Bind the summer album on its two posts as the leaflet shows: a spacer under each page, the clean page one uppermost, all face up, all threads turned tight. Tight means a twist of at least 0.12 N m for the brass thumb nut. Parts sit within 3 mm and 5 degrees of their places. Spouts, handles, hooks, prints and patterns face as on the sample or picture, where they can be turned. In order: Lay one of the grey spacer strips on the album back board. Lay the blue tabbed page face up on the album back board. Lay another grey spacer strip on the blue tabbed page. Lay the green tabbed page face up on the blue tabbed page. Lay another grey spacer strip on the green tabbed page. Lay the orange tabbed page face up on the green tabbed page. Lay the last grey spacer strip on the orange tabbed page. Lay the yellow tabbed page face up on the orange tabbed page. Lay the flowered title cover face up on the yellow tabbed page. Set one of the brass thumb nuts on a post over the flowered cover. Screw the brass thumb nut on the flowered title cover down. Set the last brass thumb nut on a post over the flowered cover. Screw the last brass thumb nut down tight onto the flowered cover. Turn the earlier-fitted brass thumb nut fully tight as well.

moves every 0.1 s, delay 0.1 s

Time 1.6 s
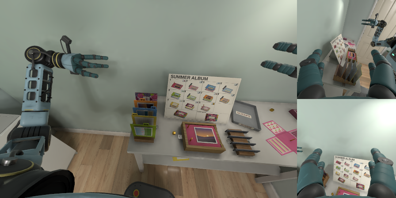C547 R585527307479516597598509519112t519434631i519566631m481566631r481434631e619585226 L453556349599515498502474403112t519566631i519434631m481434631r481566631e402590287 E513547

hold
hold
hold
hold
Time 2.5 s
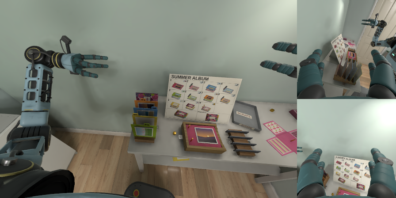C547 R585527307479516596598509519112t519434631i519566631m481566631r481434631e620585226 L453556349599515498502474403112t519566631i519434631m481434631r481566631e403590286 E513547

E413505
E394506
E395505
E416504
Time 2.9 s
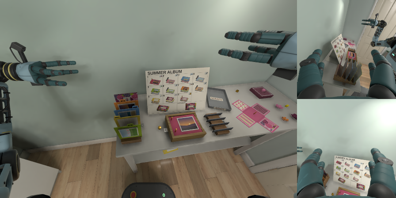C548 R554526331448516584585509551112t519434631i519566631m481566631r481434631e614584266 L415556326594515532535474410112t519566631i519434631m481434631r481566631e389589250 E493548

hold
hold
hold
hold
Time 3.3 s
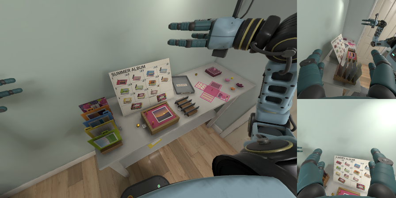C548 R530526340430516570572509569112t519434631i519566631m481566631r481434631e603584291 L396556304584515552554474420112t519566631i519434631m481434631r481566631e388589224 E480549

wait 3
Rt500499500i500501500m500501500r500499500
Rt500492497i500508497m500508497r500492497
Rt500483491i500517491m500517491r500483491
Rt500477485i500524485m500524485r500476485
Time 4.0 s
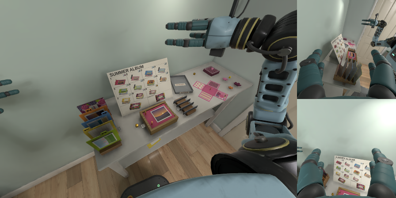C548 R529526341430516570571509570112t519429629i519570630m481570630r481430630e603584291 L395556304584515552554474420112t519566631i519434631m481434631r481566631e388589223 E480549

Rt500480485i500522484m500522484r500478484
hold
hold
hold
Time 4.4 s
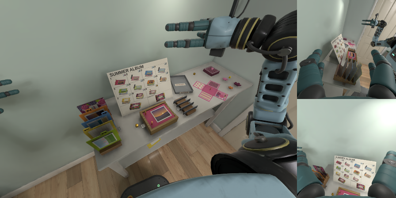C548 R529526341430516570571509570112t519407614i519594614m481594614r481406614e603584291 L395556304584515552554474420112t519566631i519434631m481434631r481566631e388589223 E480549

Ri500501499m500501499r500499499
hold
R498499496500498501500
R493499492500494502500e500501499
R485498486500488503500e500501499
R479496479501482505500e501502497
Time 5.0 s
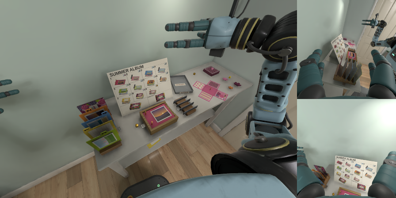C548 R528526339427515567568510572112t519406614i519595613m481595613r481405613e603584291 L395556304584515552554474420112t519566631i519434631m481434631r481566631e388589223 E480549

R474492470501477508500e500503497
R473488462500472512500e500505495
R474481455499469517500e500506495
R479473452497467523500e500507494
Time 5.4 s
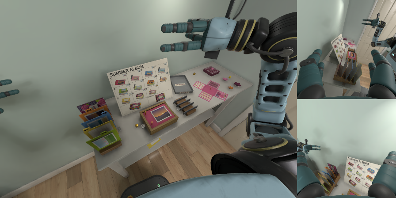C548 R518523328411507544545515588112t519406613i519595613m481595613r481405613e603585290 L395556304584515552554474420112t519566631i519434631m481434631r481566631e388589223 E480549

R488464451495466529500e500508493
R500455456491467535500e499509492
R514448466486470540500e499509491
R527444483479475544500e499510491
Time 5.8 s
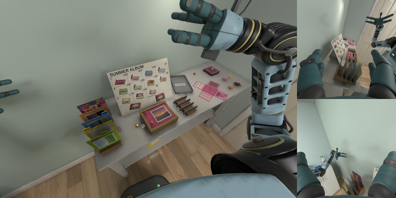C548 R514510312403476508501529596112t519406613i519595613m481595613r481405613e604587287 L395556304584515552554474420112t519566631i519434631m481434631r481566631e388589223 E480549

R539446505472481546500e499510490
R547454530465487545500e498511490
R549470555457492542500e498511489
R545493574449496536500e498511489
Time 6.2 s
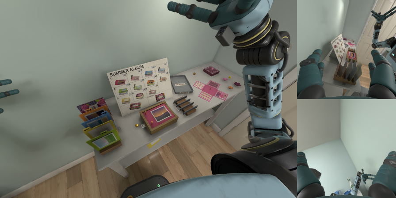C548 R527491314427432504460548578112t519406613i519595613m481595613r481405613e604590284 L395556304584515552554474420112t519566631i519434631m481434631r481566631e388589224 E480549

R536520588442499528500e499511488
R525550594437501520500e499510487
R513583594430500511500e499510485
R506620585423498504500e499512481
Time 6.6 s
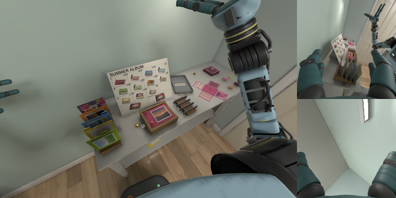C548 R539498345451430552439570536112t519406613i519595613m481595613r481405613e604593279 L395556304584515552554474420112t519566631i519434631m481434631r481566631e388589223 E480549

R506650567418497500500e500513476
R513668543416499499500e501512472
R526669517419504500500e501510470
R539661493424510501500e502508469
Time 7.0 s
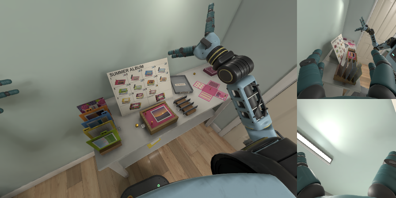C548 R543550368450500587436567463112t519406613i519595613m481595613r481405613e604598269 L395556304584515552554474420112t519566631i519434631m481434631r481566631e388589223 E480549

R549645475431516501500e503506469
R554626462438520500500e503503471
R554605455446522498500e503500475
R549584453455522496500e503499479
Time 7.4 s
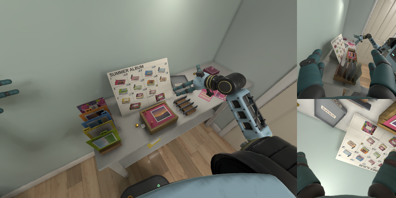C548 R559601360463564568425522438112t519406613i519595613m481595613r481405613e604601257 L395556304584515552554474420112t519566631i519434631m481434631r481566631e388589223 E480549

R541563456464519496500e503498483
R531543465474515496500e502498489
R520525476483510497500
R511511488
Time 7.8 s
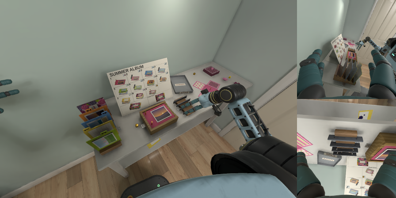C548 R572624345477588542413501451112t519406613i519595613m481595613r481405613e604600251 L395556304584515552554474420112t519566631i519434631m481434631r481566631e388589224 E480549

hold
hold
hold
R500500500500500500500
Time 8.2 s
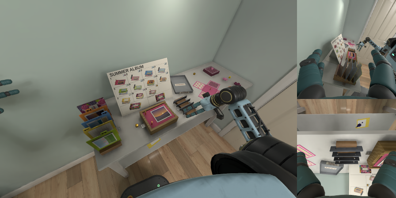C548 R574625343480590539412500453112t519406613i519595613m481595613r481405613e604600251 L395556304584515552554474420112t519566631i519434631m481434631r481566631e388589224 E480549

hold
R500504500t500512508i500488508m500488508r500512508
R499512501t500513509i500486509m500486509r500514509
R498521502t500513509
R498526503t500511507i500490506m500490506r500510506
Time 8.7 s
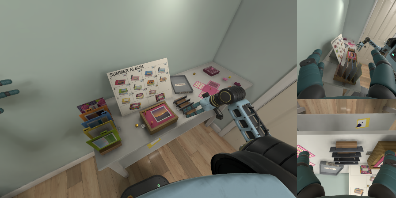C548 R574628343480590539412500453112t519417621i519584620m481584620r481416620e604601251 L395556304584515552554474420112t519566631i519434631m481434631r481566631e388589224 E480549

R498526503t500509505i500490506m500490506r500510506
R498523503t500508504i500495503m500495503r500505503
R498519503t500516506i500481507m500481507r500519507
R499515502t500502501i500495502m500495502r500505502
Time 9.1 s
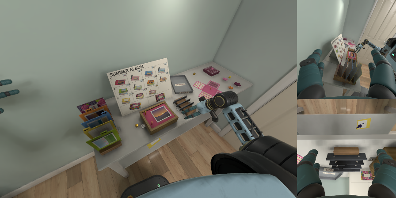C548 R573636345479590539412500453112t519427627i519576625m481575625r481425626e603601251 L395556304584515552554474420112t519566631i519434631m481434631r481566631e388589224 E480549

R499511501t500510503i500480507m500480507r500520507
Rt500493498i500505499m500505499r500495499
Rt500493498r500493498
Rt500492497m500508497r500492497
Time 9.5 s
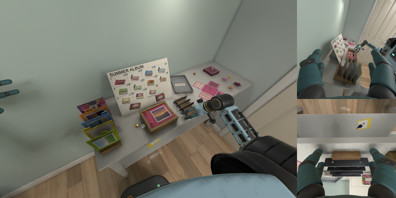C548 R573640346479590539412500453112t519433630i519565630m481568629r481432629e602602251 L395556304584515552554474420112t519566631i519434631m481434631r481566631e388589224 E480549

Rm500504498r500496498
Rm500501499r500499499
Rr500501500
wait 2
R501499498
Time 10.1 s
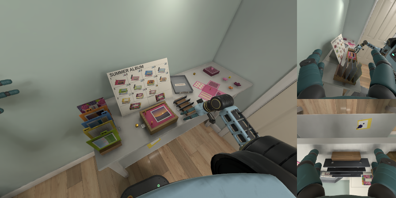C548 R572640345479590539412500453112t519428628i519572628m481572627r481428627e602602251 L395556304584515552554474420112t519566631i519434631m481434631r481566631e388589224 E480549

hold
hold
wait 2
R500500500t500505503i500495503m500491504r500508504
Rm500490504r500510504
